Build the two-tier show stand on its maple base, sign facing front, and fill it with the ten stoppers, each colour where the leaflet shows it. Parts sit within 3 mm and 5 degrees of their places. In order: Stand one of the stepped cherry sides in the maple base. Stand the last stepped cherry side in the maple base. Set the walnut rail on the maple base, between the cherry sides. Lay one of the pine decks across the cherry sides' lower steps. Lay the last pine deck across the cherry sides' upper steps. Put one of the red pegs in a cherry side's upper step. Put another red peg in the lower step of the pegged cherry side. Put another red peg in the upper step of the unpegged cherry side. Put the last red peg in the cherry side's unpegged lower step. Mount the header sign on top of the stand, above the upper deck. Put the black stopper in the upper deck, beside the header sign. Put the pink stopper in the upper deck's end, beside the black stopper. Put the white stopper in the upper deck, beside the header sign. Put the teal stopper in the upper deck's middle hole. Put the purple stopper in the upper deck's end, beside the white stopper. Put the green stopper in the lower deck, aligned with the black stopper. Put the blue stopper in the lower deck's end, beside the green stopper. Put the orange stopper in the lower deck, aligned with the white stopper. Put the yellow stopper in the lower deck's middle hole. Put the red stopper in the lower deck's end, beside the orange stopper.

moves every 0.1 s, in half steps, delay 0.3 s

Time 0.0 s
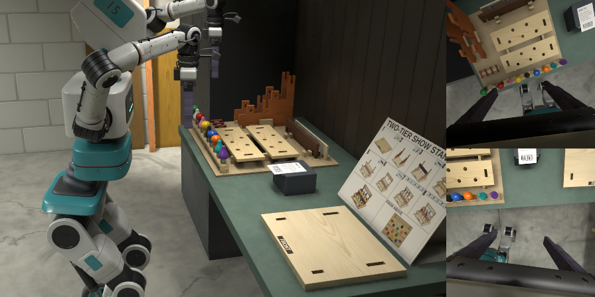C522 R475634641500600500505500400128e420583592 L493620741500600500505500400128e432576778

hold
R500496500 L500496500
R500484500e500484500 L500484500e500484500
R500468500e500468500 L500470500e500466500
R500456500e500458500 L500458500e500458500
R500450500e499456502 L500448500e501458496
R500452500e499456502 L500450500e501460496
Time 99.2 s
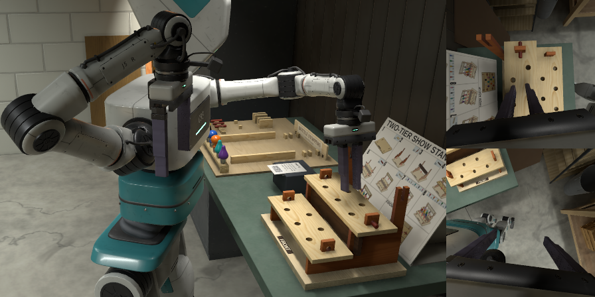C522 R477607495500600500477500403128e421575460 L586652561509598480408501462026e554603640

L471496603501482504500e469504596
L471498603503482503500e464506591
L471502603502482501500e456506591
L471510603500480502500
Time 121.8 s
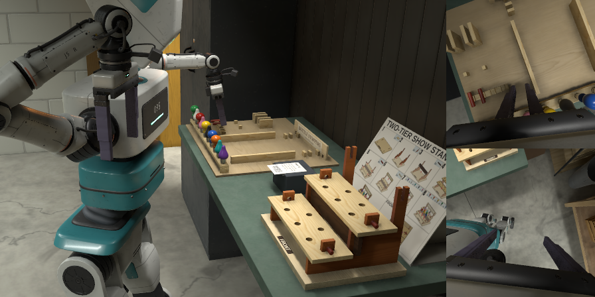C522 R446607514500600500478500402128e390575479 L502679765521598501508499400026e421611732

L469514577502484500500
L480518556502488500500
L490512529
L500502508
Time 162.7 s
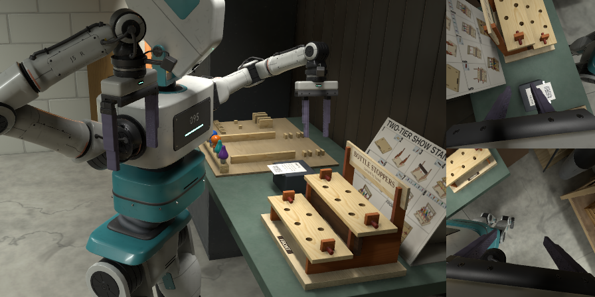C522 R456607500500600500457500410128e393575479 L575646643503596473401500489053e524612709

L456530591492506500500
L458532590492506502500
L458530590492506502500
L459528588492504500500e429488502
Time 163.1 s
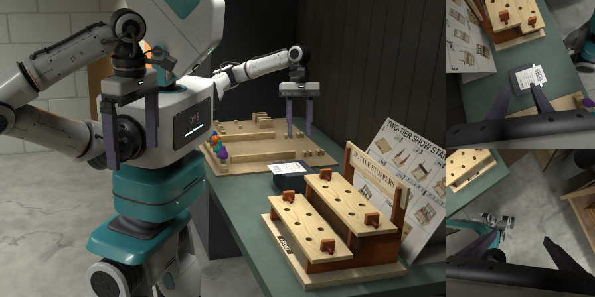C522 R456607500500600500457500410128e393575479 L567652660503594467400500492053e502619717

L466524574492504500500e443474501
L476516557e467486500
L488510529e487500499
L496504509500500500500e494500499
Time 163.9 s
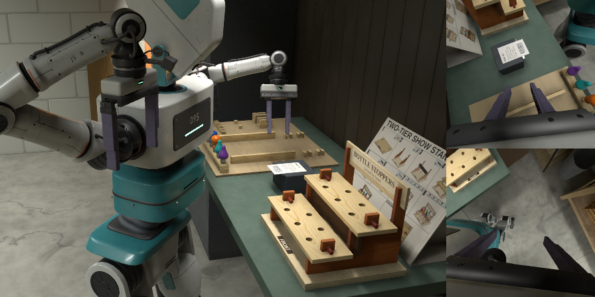C522 R456607500500600500457500410128e393575479 L552662690500590457400499498053e479619718

B497500505
B491500518
B483499535
L497500503 B476499549
R499500502 L497500503 B471499558
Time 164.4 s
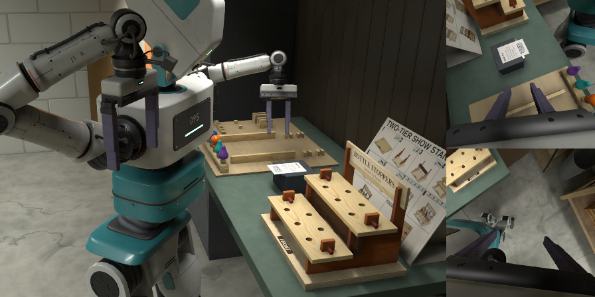C522 R456607500500600500458500409128e393575479 L552662691500590457400499497053e478619718

B470499559
R500500500 L498500500 B473498554
B479499543
B487500527
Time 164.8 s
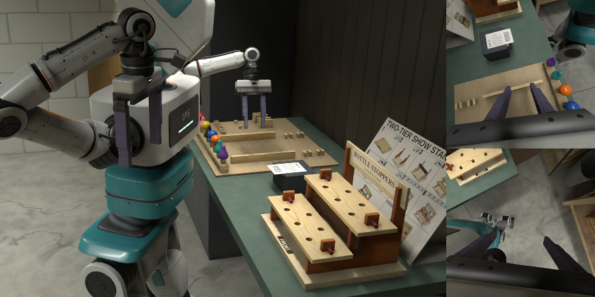C522 R460607506500600500470500404128e400575476 L527662708506590457401499484053e451619725

L506500499
R502500500
hold
hold
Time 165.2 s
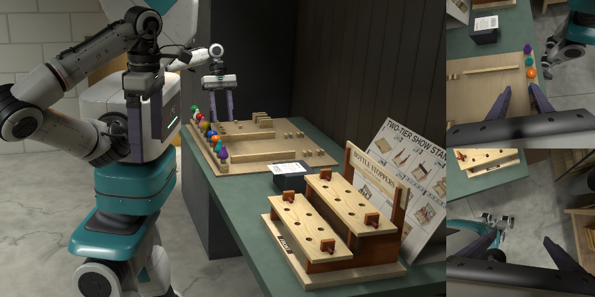C522 R461607512500600500484500401128e407575474 L501662721513590458405500470053e424619727

L498500500
hold
hold
L482504521498502499500e489484496
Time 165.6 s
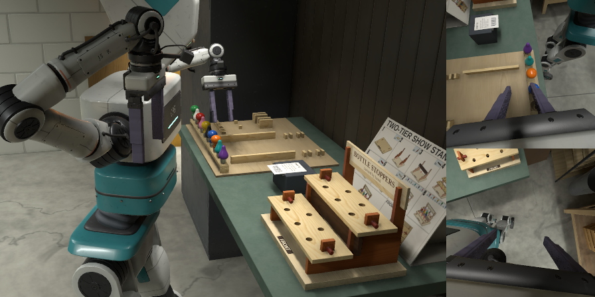C522 R462607511500600500483500401128e407575474 L503662721512590459404499471053e425619727

L463510544495502497500e480480492
L448516559491504496500e475480491
L444520567489506496500e484480493
L453524554
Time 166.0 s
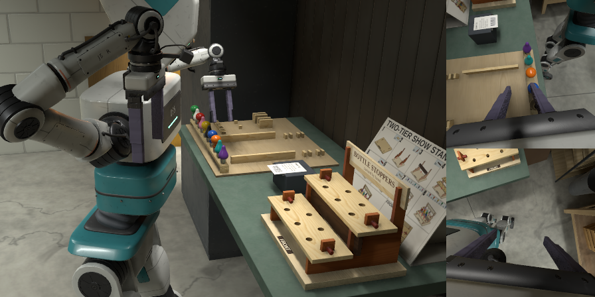C522 R462607511500600500484500401128e407575474 L501662723512590458404499471053e423617727

L467528534
L481520517
L493506506500500500500
L500500502
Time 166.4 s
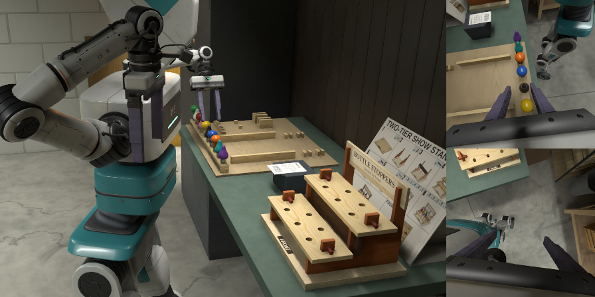C522 R462607512500600500484500401128e407575474 L490667736513586452403500474053e419614725

hold
L501504498
L502516491
L504530483
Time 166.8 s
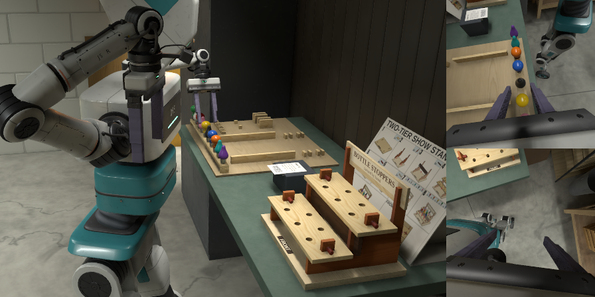C522 R462607511500600500484500401128e407575474 L487669738513586451403500474053e419615725

L507540478
L507544476
L505540476
L506532480
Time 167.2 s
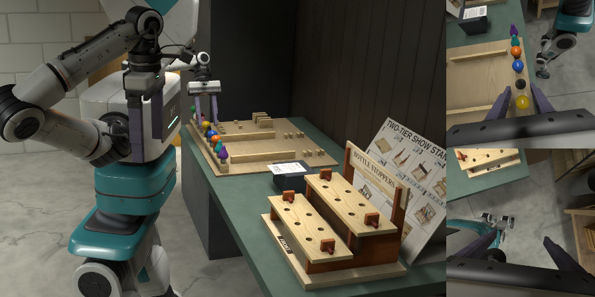C522 R462607511500600500484500401128e407575474 L488672736513586452403500474053e418616725

L504518489
hold
hold
hold
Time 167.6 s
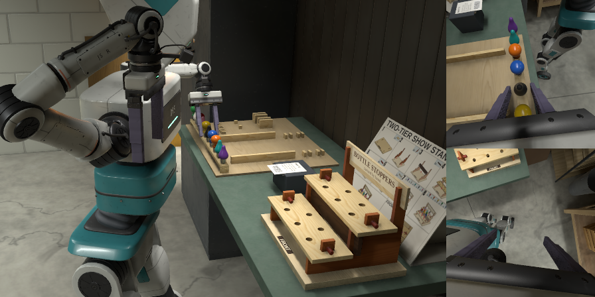C522 R462607512500600500484500401128e407575474 L489682731513586451403500474053e417618724

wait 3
L502500501
hold
L500500500
hold
L500500500500500500460
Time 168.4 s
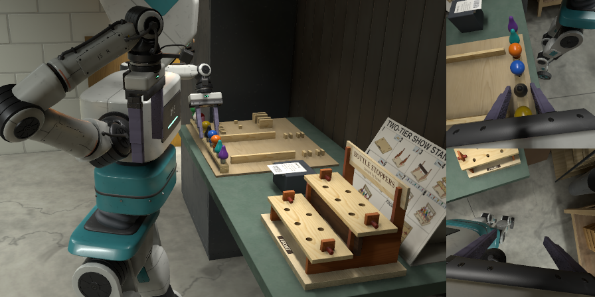C522 R462607511500600500484500401128e407575474 L490682731513587452403500474053e417618724

L500500500500500500460
L500500500500500500460
hold
L500500500500500500462
hold
L500494500
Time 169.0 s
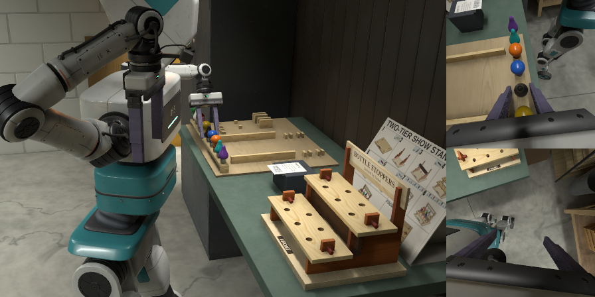C522 R462607512500600500484500401128e407575474 L490682731513586452403500474038e417618724

L500470500
L501442498
L504416493
L507402486
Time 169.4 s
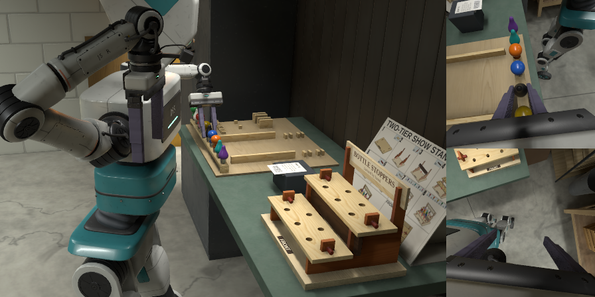C522 R462607512500600500484500401128e407575474 L490682731513586452403500474034e417618724

L520408464500498500500
L534424443498496500500
L544450424498494500500
L549472412498492500500
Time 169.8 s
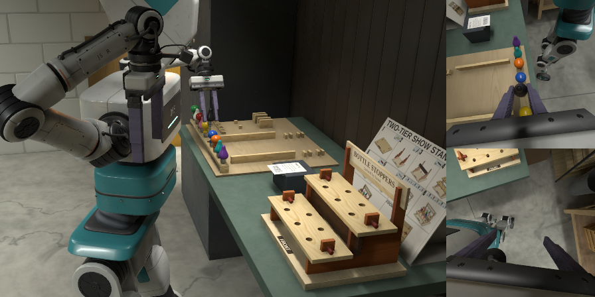C522 R462607512500600500484500401128e407575474 L491662728513587452404500473034e417613724

L552484408498492499500e516506508
L552492406498492499500
L552494406498494499500
L552494406498494500500
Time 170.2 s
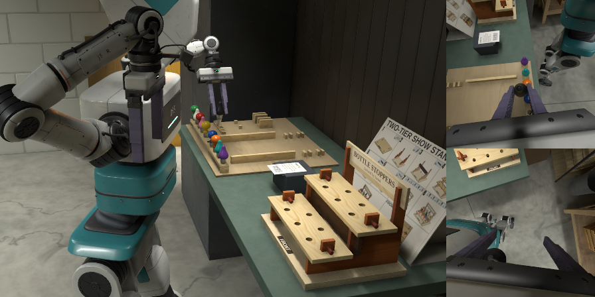C522 R462607512500600500484500401128e407575474 L500653713515587453405500469034e419611725

L552494406500492498500
L550496406500492498500
L549494404498492499500
L551494404498492499500
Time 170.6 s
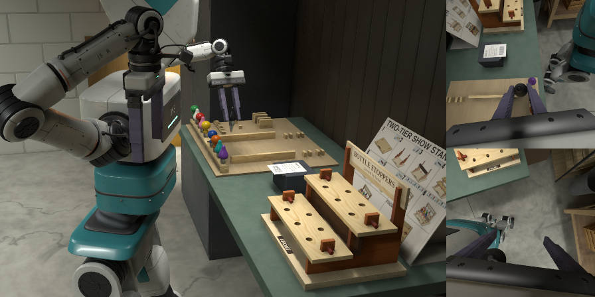C522 R462607512500600500484500401128e407575474 L512651690517587454407499464034e427610728

L552494406498492499500
L552494406500492498500
L551494404500492498500
L551494404498492500500
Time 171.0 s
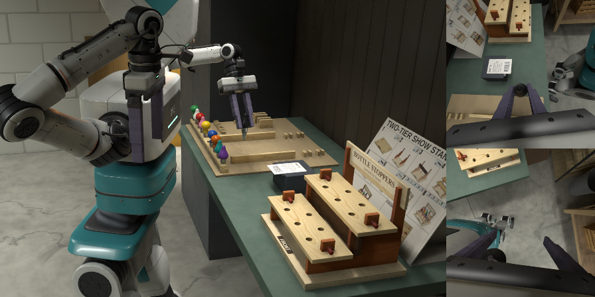C522 R462607512500600500484500401128e407575474 L523650669521587455409500458034e442609732

L552494406498492500500
L550494406500492498500
L550494406500492498500e618512452
L552494408498492499500e609504441
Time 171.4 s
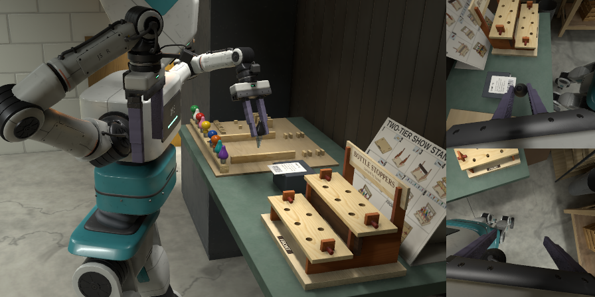C522 R462607512500600500484500401128e407575474 L535649648523587456412499453034e468612731

L552494408498492499500
L552494408500492498500
L555494409500492498500
L555494409500492498500
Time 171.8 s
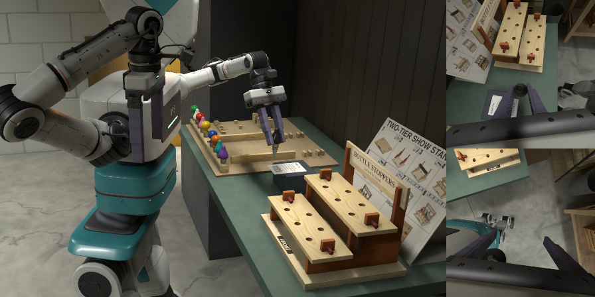C522 R462607512500600500484500401128e407575474 L545648629525587458414500448034e495615720

L555496411500492500500
L557496411500492498500
L559496410498492499500e545486413
L559498412498492499500e539484411
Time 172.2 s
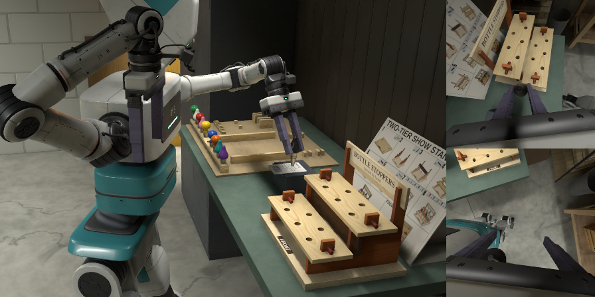C522 R462607512500600500484500401128e407575474 L558647606528587460418500443034e514615702

L562498415500492498500e532488408
L562498415500492498500e525486406
L564498415500492498500
L567498416499492496500
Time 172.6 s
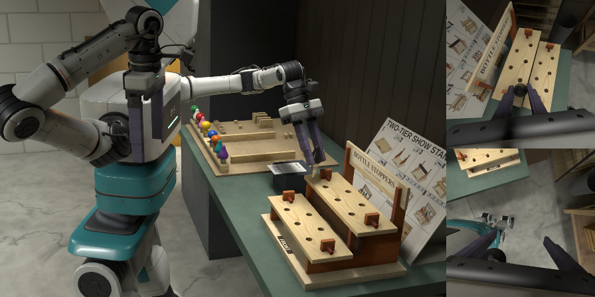C522 R462607512500600499484500401128e407575474 L571646586530587461422499438034e526612682

L569500418499490496500
L570502422498490499500
L557506437498494499500
L543510457499496496500
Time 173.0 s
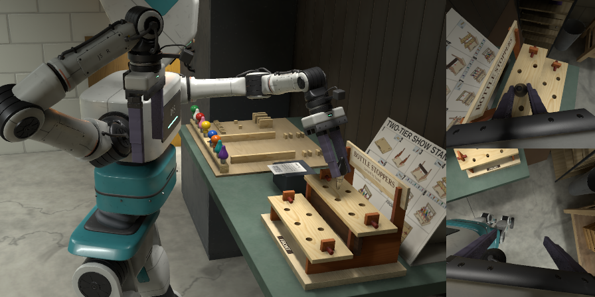C522 R462607511500600499484500401128e407575474 L585646566533587463425500433034e530609659

L526508479
hold
hold
hold
